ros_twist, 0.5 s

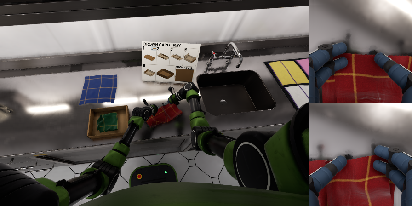R 581 -183 24, 30 24 -92, 40 -91 -11, 39, tips 0 -29 145, 12 28 147, -12 26 146. L 521 -43 23, 32 2 -95, 37 -92 10, 39, tips 0 29 145, 12 -28 146, -12 -26 146. Base. Camera 98 -10 928, 48 -7 -88, -15 -99 0

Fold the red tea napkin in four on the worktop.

right_twist: {linear: {x: 0.004, y: -0.012, z: 0.000}, angular: {x: 0.00, y: 0.00, z: 0.00}}
right_gripper: {position: 0.043}
right_thumb: {thumb_x: 0.000, thumb_y: 0.000, thumb_z: 0.000}
right_index: {index_x: 0.000, index_y: 0.000, index_z: 0.000}
right_middle: {middle_x: 0.000, middle_y: 0.004, middle_z: 0.001}
left_twist: {linear: {x: -0.009, y: 0.012, z: -0.002}, angular: {x: 0.00, y: 0.00, z: 0.00}}
left_gripper: {position: 0.042}
left_thumb: {thumb_x: 0.000, thumb_y: 0.000, thumb_z: 0.000}
left_index: {index_x: 0.000, index_y: 0.000, index_z: 0.000}
left_middle: {middle_x: 0.000, middle_y: -0.006, middle_z: 0.003}
cmd_vel: {linear: {x: 0.000, y: 0.000}, angular: {z: 0.000}}
